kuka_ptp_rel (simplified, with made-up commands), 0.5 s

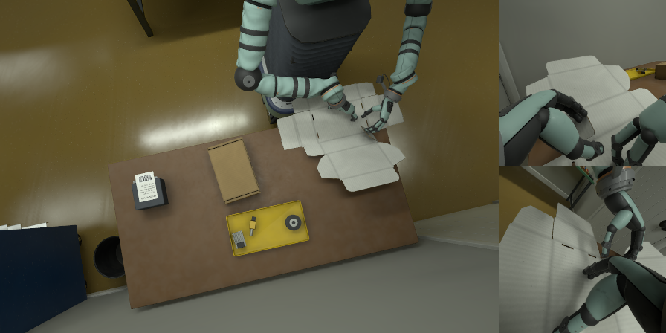R joints 50 32 -71 102 48 -62 48, 407 9 734, -2 -2 -100, 61 79 -3, 81, tips 13 -10 103, 18 89 104, 3 91 105. L joints 13 23 -24 103 50 -42 39, 477 74 780, 11 -66 -74, -97 9 -22, 44, tips 13 -11 105, 17 -68 106, 3 -67 105. Torso joints 236. Base. Camera 706 -438 1975, -13 3 -99, 22 97 0

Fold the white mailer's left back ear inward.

R: PTP_REL {A1 -0.75, A2 0.57, A3 0.48, A4 0.96, A5 -1.12, A6 0.88, A7 0.26}
R: GRIP(66.8)
R: SET_thumb({thumb_x -0.1, thumb_y 15.0, thumb_z 0.6})
R: SET_index({index_x 0.0, index_y -9.7, index_z 0.9})
R: SET_middle({middle_x 1.1, middle_y -8.2, middle_z -1.6})
L: PTP_REL {A1 -4.57, A2 6.25, A3 0.25, A4 2.23, A5 6.56, A6 12.18, A7 -7.09}
L: SET_index({index_x 1.1, index_y -0.7, index_z -1.1})
